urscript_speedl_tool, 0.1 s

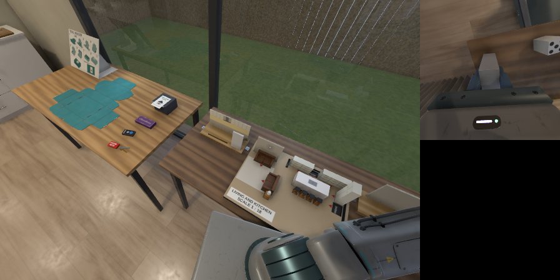R 771 690 -129, 0 100 0, -77 0 63, 36. Base. Camera 777, 0 78 63, 100 0 0

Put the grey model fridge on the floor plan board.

speedl(in_tool([-0.062, 0.121, -0.089, 0.00, -0.01, -1.07]), a=5)
rq_move(203)
set_base([0.000, 0.000, 0.00])
